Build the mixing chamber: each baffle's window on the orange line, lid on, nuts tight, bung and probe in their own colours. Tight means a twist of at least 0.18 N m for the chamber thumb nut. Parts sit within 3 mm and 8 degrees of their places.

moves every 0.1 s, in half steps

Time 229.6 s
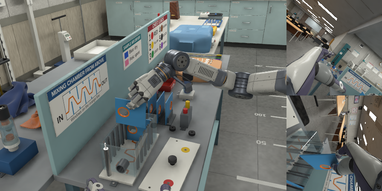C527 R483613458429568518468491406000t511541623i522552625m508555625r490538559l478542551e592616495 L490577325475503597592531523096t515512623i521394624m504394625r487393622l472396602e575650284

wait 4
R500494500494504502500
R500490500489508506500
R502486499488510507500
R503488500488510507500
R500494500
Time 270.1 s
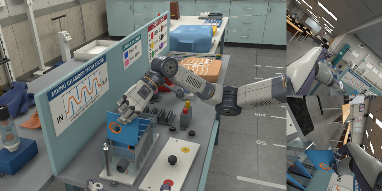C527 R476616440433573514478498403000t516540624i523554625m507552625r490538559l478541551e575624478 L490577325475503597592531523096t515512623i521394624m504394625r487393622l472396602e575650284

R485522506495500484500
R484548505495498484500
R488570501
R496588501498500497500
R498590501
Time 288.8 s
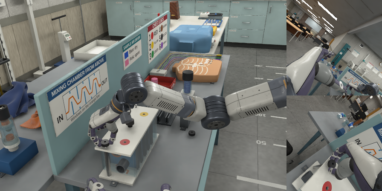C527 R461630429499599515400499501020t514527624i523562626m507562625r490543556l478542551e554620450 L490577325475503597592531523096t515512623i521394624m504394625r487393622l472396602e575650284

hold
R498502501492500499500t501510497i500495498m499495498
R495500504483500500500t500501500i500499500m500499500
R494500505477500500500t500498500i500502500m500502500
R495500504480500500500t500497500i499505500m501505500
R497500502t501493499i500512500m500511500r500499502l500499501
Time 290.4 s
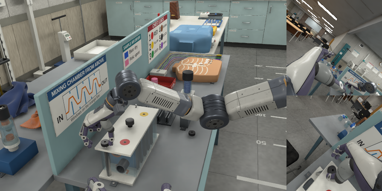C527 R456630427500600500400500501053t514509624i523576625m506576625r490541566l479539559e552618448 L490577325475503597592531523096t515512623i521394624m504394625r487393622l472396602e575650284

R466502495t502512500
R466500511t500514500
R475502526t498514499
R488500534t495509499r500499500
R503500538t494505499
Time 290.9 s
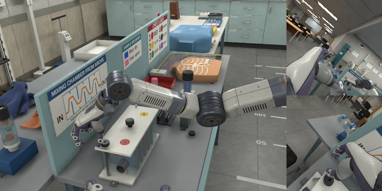C527 R450630429499600500400499501037t517524624i523576625m506576625r490541566l479539559e549613446 L490577324475503597592531523096t515512623i521394624m504394625r487393622l472396602e575650284

R516500531t496500500
R525502516t498495501
R530502503t500494501
R527502490t502491501
R522502476t503490501
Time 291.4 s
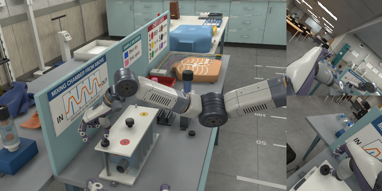C527 R455630433499600500400499501037t511524624i523576625m506576625r490540566l479539559e553617450 L490577325475504597592531523096t515512623i521394624m504394625r487393622l472396602e575650284

R512500466t505490501
R499500458t508492501
R484500462t510497500
R472500473t511504500
R467500492t508509500
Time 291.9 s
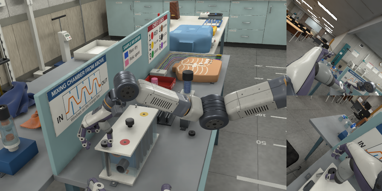C527 R455631426499600500400499501054t517507624i523576625m506576625r490540566l479539559e551617446 L490577324475503597592531523096t515512623i521394624m504394625r487393622l472396602e575650284

R467500510t503511500
R478500524t499509500
R491500532t496506500
R504500535t494504500
R515502534t492500500
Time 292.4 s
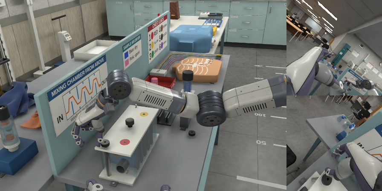C527 R450630430499600500400499501038t523523624i523576625m506576625r490540566l479539559e549613446 L490577324475503597592531523096t515512623i521394624m504394625r487393622l472396602e575650284

R525504524t491496500
R533504508t491492501
R533504490t494489501
R524504475t498487501
R512502466t502488501
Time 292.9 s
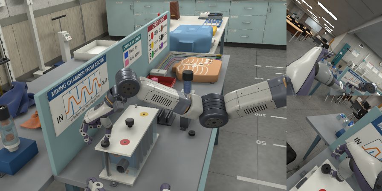C527 R456631432499600500400499502041t508520623i523576625m506576625r490540566l479539559e553618450 L490577325475504597592531522096t515512623i521394624m504394625r487393622l472396602e575650285

R498502461t506491501
R486500465t509496501
R475500476t511503501
R467500490t509509501
R468500507t506514500
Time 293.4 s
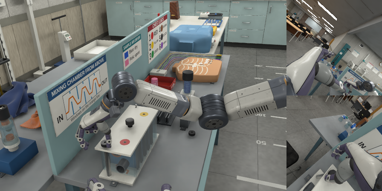C527 R453631426499600500400499501057t517504624i523576625m506576625r490540566l479539559e550616445 L490577324475503597592531523096t515512623i521394624m504394625r487393622l472396602e575650284

R474500522t501515500
R487502532t497514499
R502500536t494510499
R515502534t492505500
R520504523t492499500
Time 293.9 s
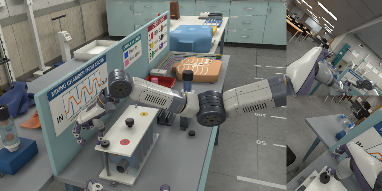C527 R451630432499600500400499502035t519526623i523576625m506576625r490540566l479539559e550614447 L490577325475503597592531523096t515512623i521394624m504394625r487393622l472396602e575650284

R514504512t493495501
Rt495492501
Rt498492501
Rt500493500
R502500499t501494500
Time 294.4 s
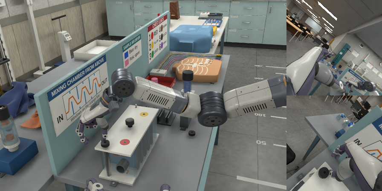C527 R453631433499600500400499501042t511519624i523576625m506576625r490540566l479539559e551615449 L490577325475503597592531523096t515512623i521394624m504394625r487393622l472396602e575650284

R514500495t502495500
R523500490t503497501
R524500482t504497501
R518500471t505497501
R505500464t507498500
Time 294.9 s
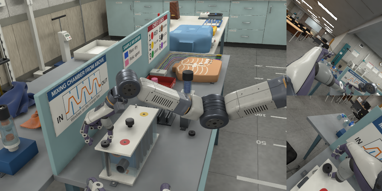C527 R457631431499600500400499501047t510514624i523576625m506576625r490540566l479539559e553619450 L490577325475504597592531523096t515512623i521394624m504394625r487393622l472396602e575650284

R490498463t508501500
R476498471t509504500
R468498484t507509500
R467500502t503511500
R473500518t500511500
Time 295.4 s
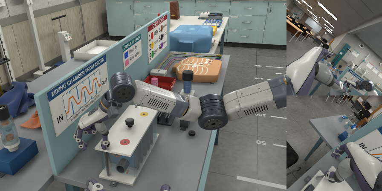C527 R452631426499600500400499501047t521514625i523576625m506576625r490540566l479539559e550615445 L490577324475503597592531523096t515512623i521394624m504394625r487393622l472396602e575650284

R483500528t497508499
R495500534t494504499
R510502533t494500500
R521502524t494497500
R530502510t495494501
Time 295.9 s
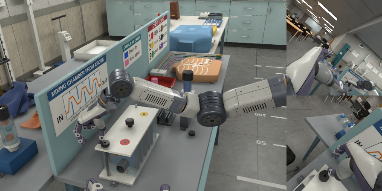C527 R451631433499600500400499501035t516526623i523576625m506576625r490540566l479539559e551615448 L490577325475503597592531523096t515512623i521394624m504394625r487393622l472396602e575650284

R532502496t497491501
R530504483t500489501
R520502470t502489501
R505502464t504491501
R491500462t507495501
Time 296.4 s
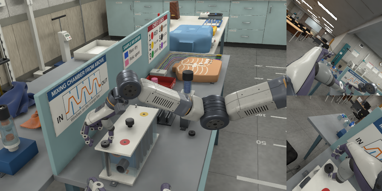C527 R457631430499600500400499501049t508512624i523576625m506576625r490540566l479539559e553619449 L490577325475504597592531523096t515512623i521394624m504394625r487393622l472396602e575650285

R478500471t509501501
R470500483t509507501
R466500498t507511501
R471500514t503514500
R480500527t498514499
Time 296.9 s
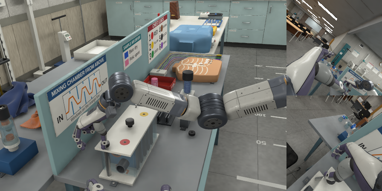C527 R451631426499600500400499501049t523512625i523576625m506576625r490540566l479539559e549614445 L490577324475503597592531523096t515512623i521394624m504394625r487393622l472396602e575650284

R495500534t495510499
R509500536t493507499
R519502528t491501500
R516502518t491496500
Rt492492501
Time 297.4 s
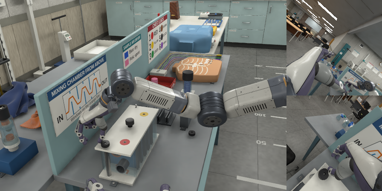C527 R452631433499600500400499502035t515526623i523576625m506576625r490540566l479539559e551615448 L490577325475504597592531523096t515512623i521394624m504394625r487393622l472396602e575650284

Rt496491501
Rt498493501
Rt500494500
R509500498t502495500
R519500496
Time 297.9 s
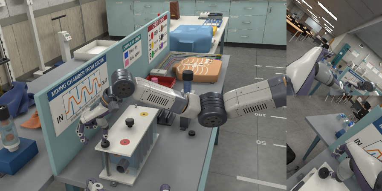C527 R453631433499600500400499501044t511517624i523576625m506576625r490540566l479539559e551616449 L490577325475504597592531523096t515512623i521394624m504394625r487393622l472396602e575650284

R525500486t504498501
R522500476
R512500466t506498501
R497500462
R482500466t509502500
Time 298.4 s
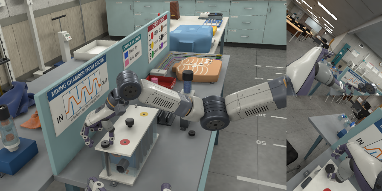C527 R457631429499600500400499501052t510510625i523576625m506576625r490540566l479539559e553619448 L490577325475504597592531523096t515512623i521394624m504394625r487393622l472396602e575650284

R472500476t509507500
R467498492t506511500
R467500510t502512499
R477500522t499509499
R488500531t496507499
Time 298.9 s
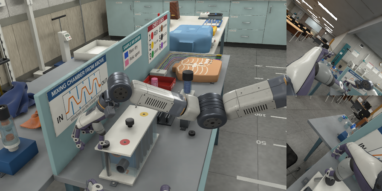C527 R450631427499600500400499501041t522520624i523576625m506576625r490540566l479539559e549614444 L490577324475503597592531523096t515512623i521394624m504394625r487393622l472396602e575650284

R504500535t494503500
R517502530t494499500
R526502518t495496500
R531502504t495492501
R530502490t497489501
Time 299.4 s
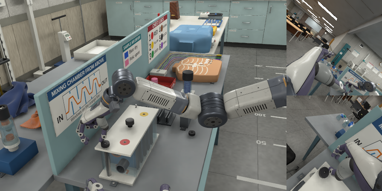C527 R454631433499600500400499502033t513528622i523576625m506576625r490540566l479539559e552617449 L490577325475504597592531523096t515512623i521394624m504394625r487393622l472396602e575650284

R525502476t500486502
R524502472t502484502
R528504477t506483502
R528500484500490500500t511488502
R519498496500478500500t506498501e511506522
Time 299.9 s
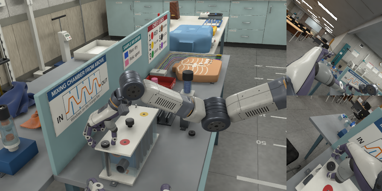C527 R460631429499600500400499499050t514511624i523576625m506576625r490540566l479539559e555621450 L490577324475503597592531523096t515512623i521394624m504394625r487393622l472396602e575650284

R511498502500452500500t501505500
R504500502500420497500t499507499
R501500502500398497500
R500498500500392500500t500502500
R499498498498400501500
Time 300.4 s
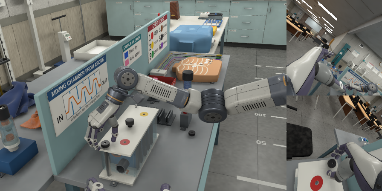C527 R462631429500600501423501436044t515517624i523576625m506576625r490540566l479539559e553614455 L490577325475504597592531523096t515512623i521394624m504394625r487393622l472396602e575650284

R499498498498416501500
R500498500500428500500
R500500500501440502500
R500500500501462502500
hold
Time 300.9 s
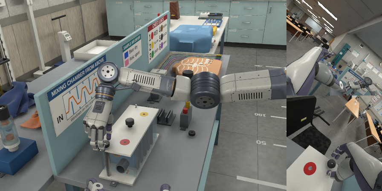C527 R461631429499600500469500405044t515517624i523576625m506576625r490540566l479539559e544597448 L490577325475503597592531523096t515512623i521394624m504394625r487393622l472396602e575650284

hold
hold
R501502502t500505500i500495500m500496500
R503504500
Rt500505500i500495500m500496500
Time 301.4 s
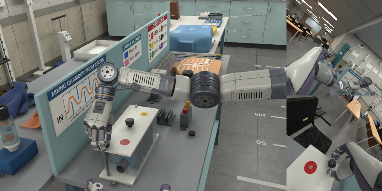C527 R461631429499600500471500404040t515519624i523573625m506574625r490540566l479539559e545597449 L490577325475503597592531523096t515512623i521394624m504394625r487393622l472396602e575650284

R502502499500502500500t500504500i500495500m500496500
R500500500500504500500t500504500i500495500m500496500
Rt500504500i500495500m500496500
R500500500499504498500t500504500i500495500m500496500
R500502500499506498500t500505500i500495500m500496500
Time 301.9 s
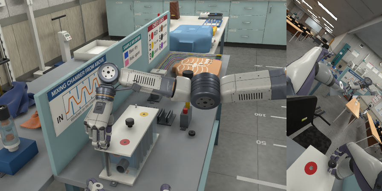C527 R462632429499600500469500405025t515526625i524565626m506567625r490540566l479539559e545598449 L490577325475503597592531523096t515512623i521394624m504394625r487393622l472396602e575650284

R501502502500508500500t500505500i500499500m500496500
R501502502500510500500t499500500m500496501
R501500502500514500500t501511497i499493498m500496498r500500499l500500499
R500502500500524500500t502520493i498488496m499491495r500500497l500500497
R498502501500540500500t504530488i498484494m499487493e523552510
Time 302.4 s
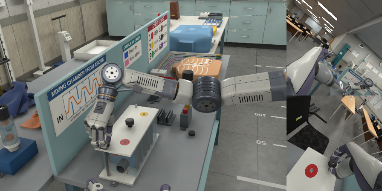C527 R462632429499600500458500409020t514529624i524563625m506565625r490540565l479539558e547603451 L490577324475503597592531523096t515512623i521394624m504394625r487393622l472396602e575650284

R498500501500554500500t503521493i498488496m499490496r500500497l501500497
R498500501500562500500t504522492i498488496r500500497
R498500501500566500500t506525491i498487496m500488496l501501498
R498500501498566501500t507528489i497485495m500487494r500500497l500500498
R497500502498562501500l500500498
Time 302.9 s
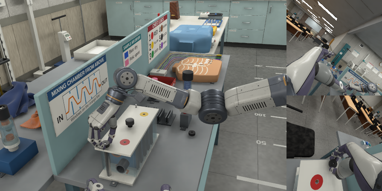C527 R462632429500600500419500442019t511530624i525562625m506565625r490540560l479540554e554617454 L490577324475503597592531523096t515512623i521394624m504394625r487393622l472396602e575650284

R497500502500548500500t510528489m499486494r500501497l500500498
R498500504501536502500l500501498
R498500504501526502500
R498500504500522500500
R498500504502522499500t512528489r500501499l500501499
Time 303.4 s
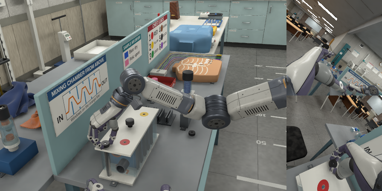C527 R462632429499600500405499469019t510530624i524562625m506565625r490541557l478541552e556621453 L490577324475503597592531523096t515512623i521394624m504394625r487393622l472396602e575650284

R498500501500498500500
hold
R500500503t514528489r500502499
hold
hold
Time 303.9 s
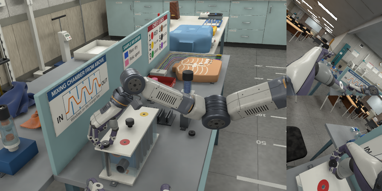C527 R462632429498600499406498467019t512530624i524562625m506565625r490543556l478542551e556621453 L490577325475503597592531523096t515512623i521394624m504394625r487393622l472396602e575650284

Rt511523492i498488496m499489495
Rt504509498i499495499m500496499
R500498500t500499500i500501500m500501500
Rt500497500i499503500m500503500
Rt501495500i499505500m500504500
Rt503493500i499508500m500507500r500498503l500499501
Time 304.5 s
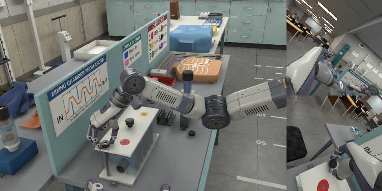C527 R462631429499600500405499468028t512525624i524567626m506569625r490543556l478542551e556621453 L490577325475503597592531523096t515512623i521394624m504394625r487393622l472396602e575650284

Rt503495500i500508499m500503500l501498505
R500500500t502498500i500504500r500498506l500499504
Rt501500500l500499503
R498500501500494500500t501497500i500502500m500503500l500500502
R498500501500484500500i500502500r500500502
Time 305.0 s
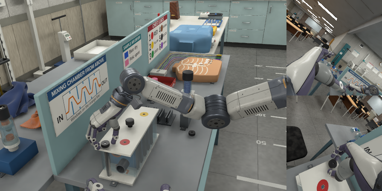C527 R462631429499600499406499465038t515521624i524573625m506573625r490540562l478540556e556621453 L490577325475503597592531523096t515512623i521394624m504394625r487393622l472396602e575650284

R498500501500476500500r500500502l501500502
R498500501500472500500
R498500501500478500500r500500502l500500502
Rr500500502
hold
